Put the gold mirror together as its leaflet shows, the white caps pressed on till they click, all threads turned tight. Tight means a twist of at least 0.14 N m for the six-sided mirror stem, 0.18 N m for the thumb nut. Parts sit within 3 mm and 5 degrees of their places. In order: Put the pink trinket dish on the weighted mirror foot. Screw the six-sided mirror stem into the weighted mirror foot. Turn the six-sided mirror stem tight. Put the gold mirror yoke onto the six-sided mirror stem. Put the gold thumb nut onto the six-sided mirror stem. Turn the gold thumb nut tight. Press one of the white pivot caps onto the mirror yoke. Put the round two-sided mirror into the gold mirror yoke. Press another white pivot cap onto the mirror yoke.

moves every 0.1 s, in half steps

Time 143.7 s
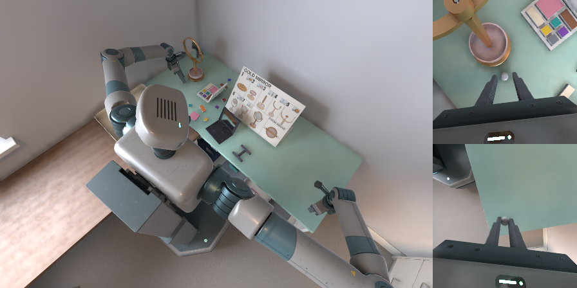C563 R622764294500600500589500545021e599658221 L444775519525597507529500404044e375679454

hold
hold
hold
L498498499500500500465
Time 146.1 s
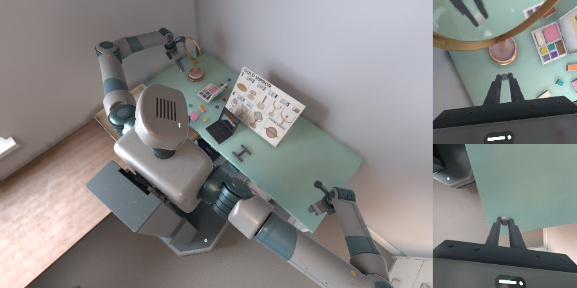C563 R622764294500600500589500545021e599658221 L443751522517598508560496420021e374669455

L484356544487382518500
L480354555493374517500
L479354566497370517500
L483358571504368514500e596432524
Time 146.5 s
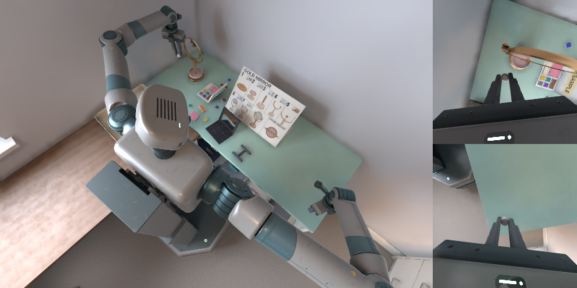C563 R622764294500600500589500545021e599658221 L441728532501599510598501478021e383659459

L493362570511368513500
L517374567517370510500
L541388562523376508500
L552424550525394505500
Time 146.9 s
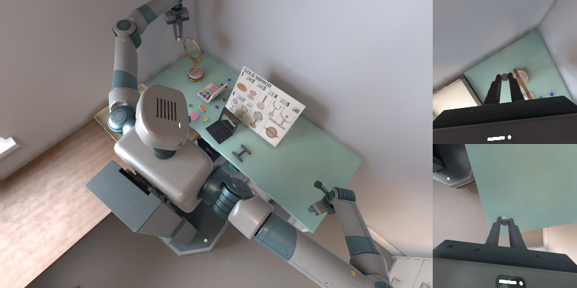C563 R622764294500600500589500545021e599658221 L444708543487598514587504549021e403648462

L550460537521418503500
L533494523515448502500
L515512511
L503514504
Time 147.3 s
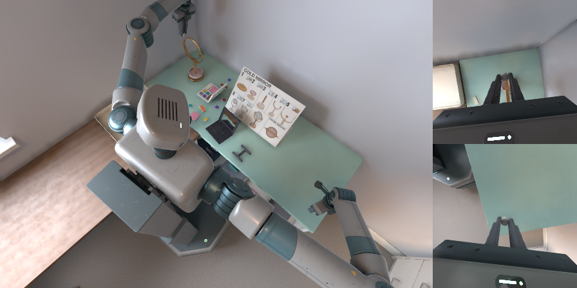C563 R622764294500600500589500545021e599658221 L450706547481597517569500573021e417647463

hold
hold
L499500497
hold
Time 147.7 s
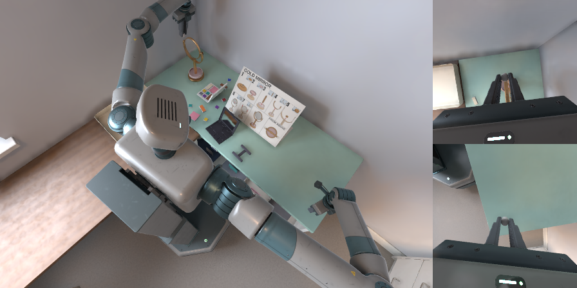C563 R622764294500600500589500545021e599658221 L450707547481597518569500573021e417648463

hold
L497502498
L496504500
L496508500
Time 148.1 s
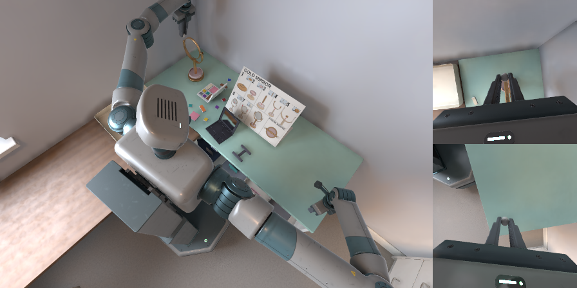C563 R622764294500600500589500545021e599658221 L450707547481597518569500573021e417648463

L497510498
L497512498e503502499
L497514498
L497512498
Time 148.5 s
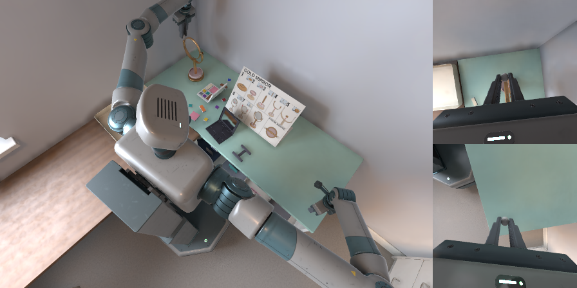C563 R622764294500600500589500545021e599658221 L450710547481597518569500573021e416648463

L497512498
L497512498
L498514499
L499514497
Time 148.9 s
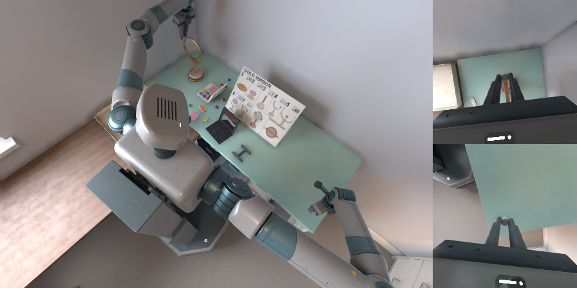C563 R622764294500600500589500545021e599658221 L450712547481597518569500573021e416649463

L499514497
L497512496
L497512498
L497512498
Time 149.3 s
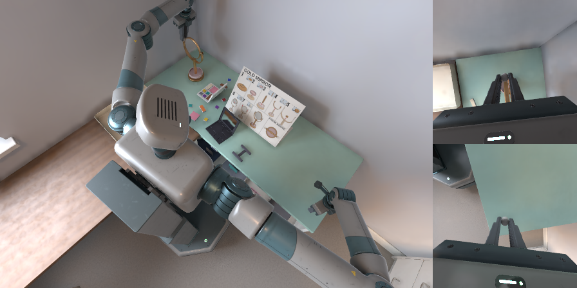C563 R622764294500600500589500545021e599658221 L450714547481597518569500573021e416651463

L498512499
L498512499
L498512499
L497512498
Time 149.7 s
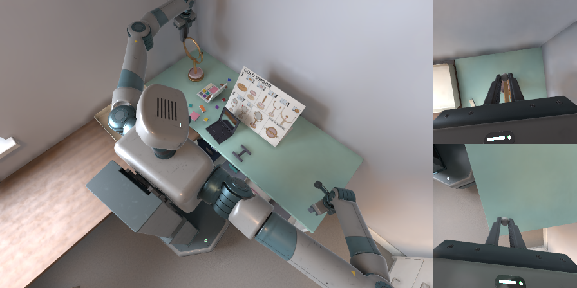C563 R622764294500600500589500545021e599658221 L450716547481597518569500573021e416652464

L497514498
L497520498
L497524498
L497524498
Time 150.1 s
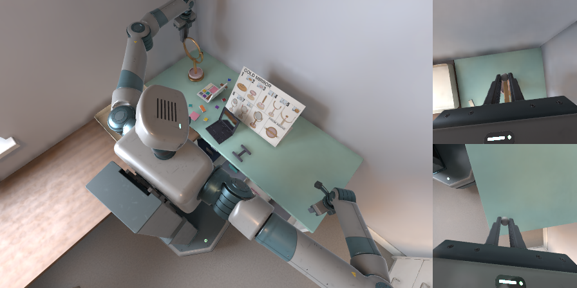C563 R622764293500600500589500545021e599658221 L450716547481596519569499573021e415652464

hold
hold
R501488514501514503500 L497512498497500501523
R506476531502532505500 L497502498
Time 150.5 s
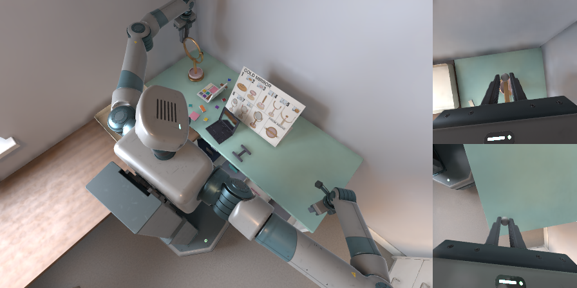C563 R622764294499600501591500541021e599659221 L450718547481596518569500573042e415653464

R514458561500562512500 L498486499
R522440583499590518500 L497460496
R526428600496612523500 L494440485499500497500
R528422610493622524500 L489430471496500495500e477460492
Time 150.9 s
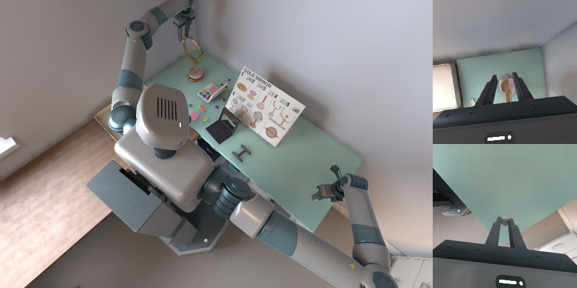C563 R626755308490599503599510491021e604665227 L449712546481597518569500573044e415651463

R526416618491628525500 L485428446495500493500
R525414619488630521500 L482436419491498491500
R518412615485630514500 L488458390490498490500
R513414611484628507500e537532597 L500480374489498491500
